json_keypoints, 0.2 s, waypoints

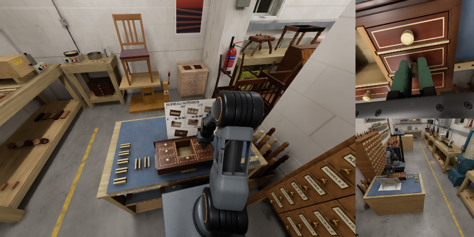R 420 -99 898, -1 0 -100, -1 -100 0, 15. Base. Head -11 44. Camera 20 151 1562, 70 -14 -70, -19 -98 0
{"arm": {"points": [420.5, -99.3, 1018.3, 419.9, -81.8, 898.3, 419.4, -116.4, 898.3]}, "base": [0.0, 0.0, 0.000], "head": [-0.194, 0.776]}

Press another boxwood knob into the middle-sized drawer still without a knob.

{"arm": {"points": [420.6, -99.3, 1013.0, 419.8, -89.0, 893.1, 419.5, -109.0, 893.0]}, "head": [-0.196, 0.776]}
